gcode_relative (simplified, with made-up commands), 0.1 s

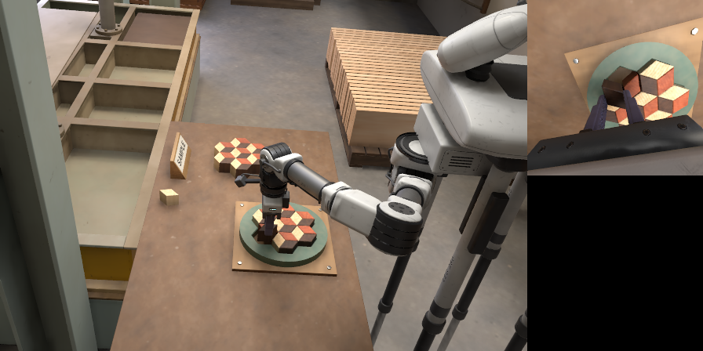R 598 39 87, -1 0 -100, 2 -100 0, 30. Base. Camera 683 1073 1020, -4 -80 -59, -100 -1 9

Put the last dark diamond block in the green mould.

G91 G1 X-1.3 Y-1.0 Z-1.7 A0.0 B0.0 C0.0 S0.0
